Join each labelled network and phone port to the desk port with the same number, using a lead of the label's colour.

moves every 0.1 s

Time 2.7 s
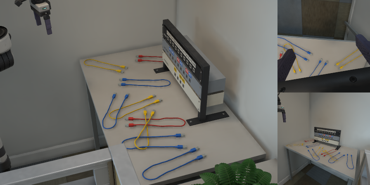C536 R388673630500600501443500582110e300635622

hold
B502502497
B507508490
B514517481
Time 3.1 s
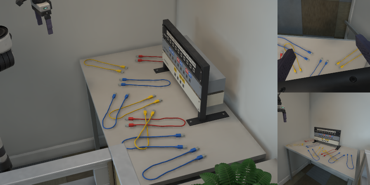C536 R390673630500600501444500583110e301635623

B520525472
B526531464
B530535458
B533537455
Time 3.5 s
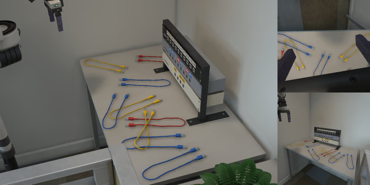C536 R403673638501600501454500589110e312635639

B533538455
B532537457
B529534460
B524528466
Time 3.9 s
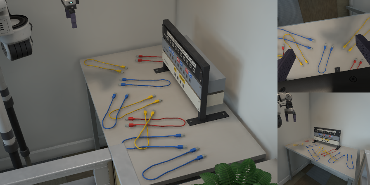C536 R419673646500600500465500594110e329635657

B518521474
B512514483
hold
hold
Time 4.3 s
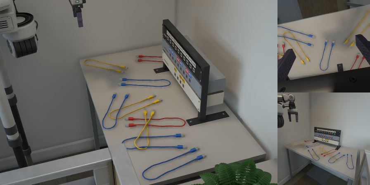C536 R424674647500600500469500595110e337635665

hold
hold
hold
hold
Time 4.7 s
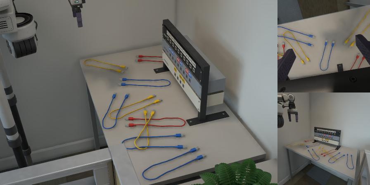C536 R424673647501600500468500595110e337635664

hold
hold
R513511494501500496460
R528522488503500491460
R541532482504500488460
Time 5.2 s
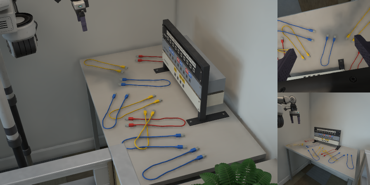C536 R431679644508600503468500595099e339636666

R547536479505500485460
R551539477506500484460e532503513
R552539476506500483460e537500511
R552539476505501483465e543503511
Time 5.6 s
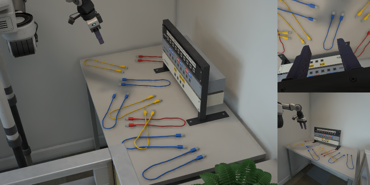C536 R452695634530595511468499595041e353637671

R551539477505501483500e548508511
R549537478505500484500e552511510
R545534479505500485500e553515508
R537528482504500488500
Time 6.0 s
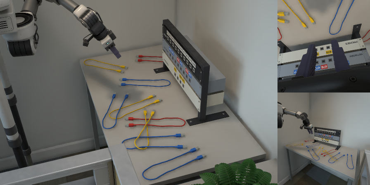C536 R471710626549586516469499595028e374642675

R527521487503500491500
R515511493501500494500
hold
hold
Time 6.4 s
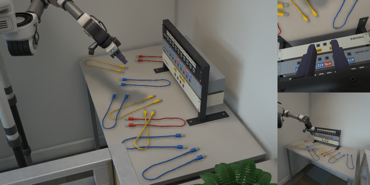C536 R477714623555582518469500595028e383646676

hold
R501500506499493503500
R501501513498485506500
R502501518497479508500
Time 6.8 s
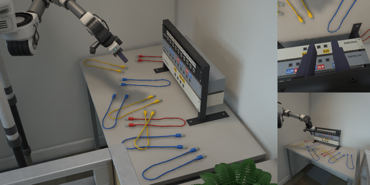C536 R477714626547585523456500590028e386645676

R502502521496475509500
R501503521495472508500
R501505521494471507500
R501506521495471506500
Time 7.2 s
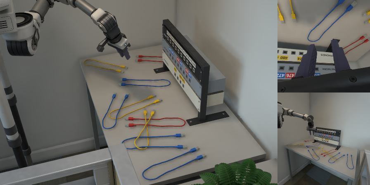C536 R478716635527591531425500566028e393644674

R500508520495471504500
R500510519496471503500
R500512518497470502500
R500513517498470501500
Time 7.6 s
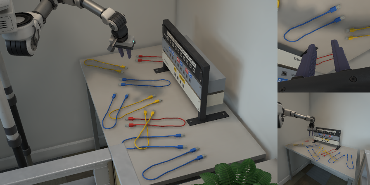C536 R478720643510594533404500528028e398646673

R499515517498470500500
R498516516499470500500e509513500
R498518516500471500500e510516500
R499518515501471500500
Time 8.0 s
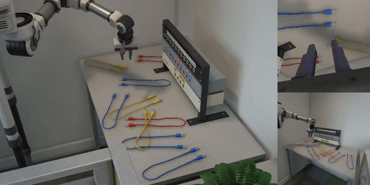C536 R477727650495594533401500486028e402651673

R499518515500470500500
R499518515500470500500
R498518516501470500500
R498518515501470500500
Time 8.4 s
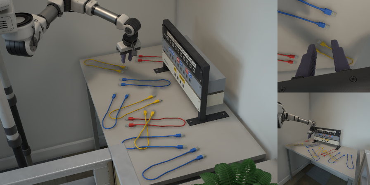C536 R477734656482594528416500445028e406657673

R499518514500470500500
R499518515500471500500
R499518515501471500500
R499518514501471500500
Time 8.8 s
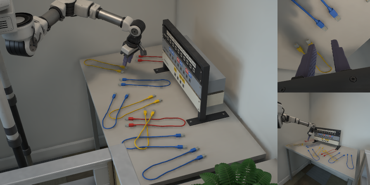C536 R476742663472594518447500415028e408663673

R499518511500473500500
R499517508500476499500
R499517504501480499500
R500516503501483500500
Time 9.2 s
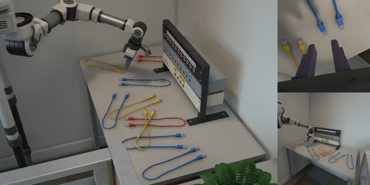C536 R476749666468595508478501403028e408669673

R500514501500486500500
R500508500500492500500
hold
R500500500500500500500
R500500500
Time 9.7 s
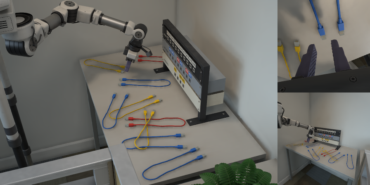C536 R476752666467594505488501401028e409672672

R500502500500500501500
R498509501501500505500
R496517502501501510500
R495524502501501514500
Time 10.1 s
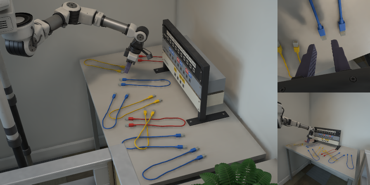C536 R475756666461592505487500401028e413674670

R495526502502501516500
R495524502502500513500
R496521502502500509500
R497519502501500505500
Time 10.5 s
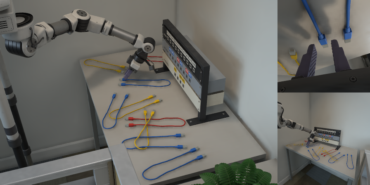C536 R473766667445583507487500401028e423681664

R498517500
R499510500
hold
hold
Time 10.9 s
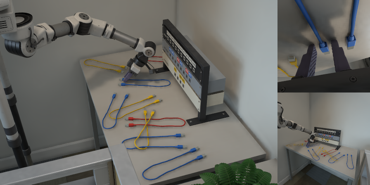C536 R473769667443582508487501401028e424684662

R499502500
R499501500499500500472
hold
hold
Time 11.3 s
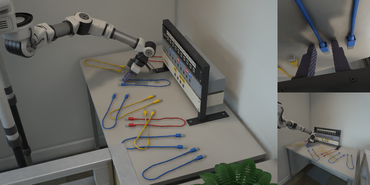C536 R473769667443582508487500401023e424684662

hold
hold
R500500499
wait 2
R501484499500504500500
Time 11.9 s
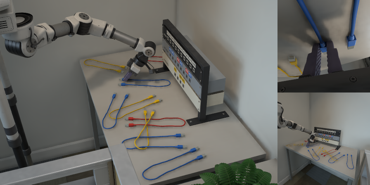C536 R473769667443582507487500401012e424684663

R502468499500509500500
R506458499500516500500e496474506
R509460498500523500500e501467502
R513467497500527500500
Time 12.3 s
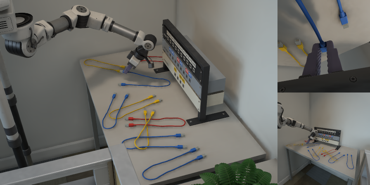C536 R475755667446582520466500406012e423673665

R515473496500528500500e507466495
R515477496500529501500
R515477496500529501500
R515478496500529500500
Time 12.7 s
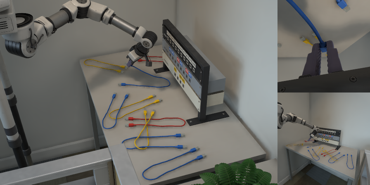C536 R481744665458581540431500428012e425661663

R515478496500528500500
R515478496500528500500
R516479495500529500500
R516480494499529500500e490483503
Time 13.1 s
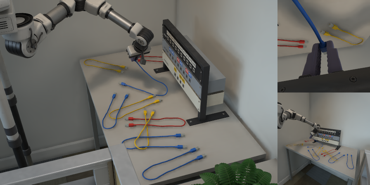C536 R487735663478581554407500462012e424652662

R516482494499529500500e487489506
R516485494500529500500e488490505
R517487493500529500500
R517489493500528500500
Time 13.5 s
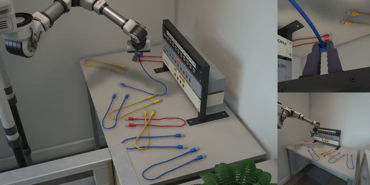C536 R494728660502581559400500504012e419647664

R517492492500528500500
R518494491500529499500
R518496490499529499500
R518498490499529500500
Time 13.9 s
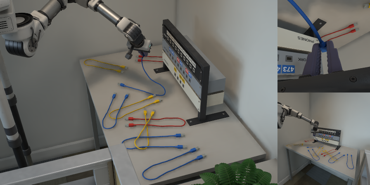C536 R501725656526581553410500543012e414643666

R519500490500529500500
R519501490500529500500
R518502489499529500500
R519503491499527500500
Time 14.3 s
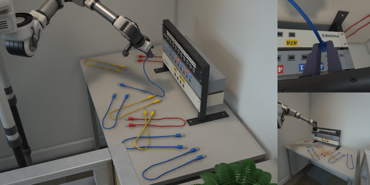C536 R509726652544581538435499576012e409643668

R522505494499525499500
R525507498500521500500
R527509502500517500500
R527511504500514500500
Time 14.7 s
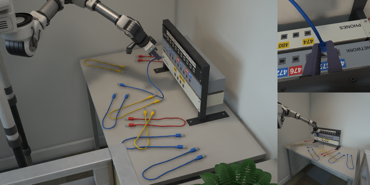C536 R519728651554581523462500592012e410646669

R524510506500511500500
R515507504
hold
hold
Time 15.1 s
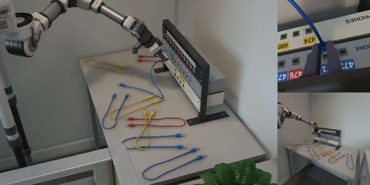C536 R526731652556581517471500596012e414650668

hold
hold
hold
hold
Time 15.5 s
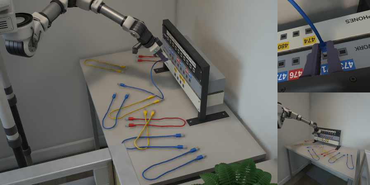C536 R526731652556581517471500596012e413650668

R501499500
R504498501500501500500
R507498501500502500500
R508500501
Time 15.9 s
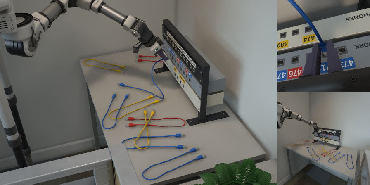C536 R527730653556581517472500596012e414650668

R508502501
R507502501
R507500502500500499500
hold
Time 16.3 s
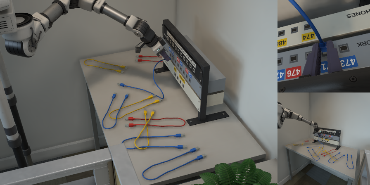C536 R530731653556581516472500596012e416651667

hold
hold
hold
R505500502
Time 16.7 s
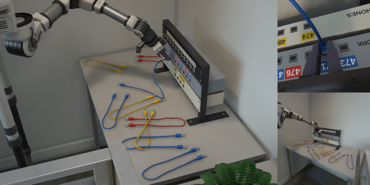C536 R530731653557581516473500596012e416651667

R509500503501500499500
R510500503501500498500
R511500504
R509500503
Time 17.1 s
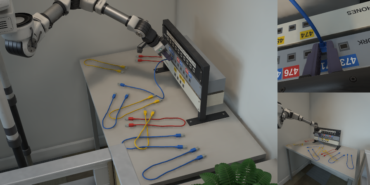C536 R532731654557581517472500596012e417652666

R509500503
hold
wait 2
R505500502500500499500
R501500501500500500500
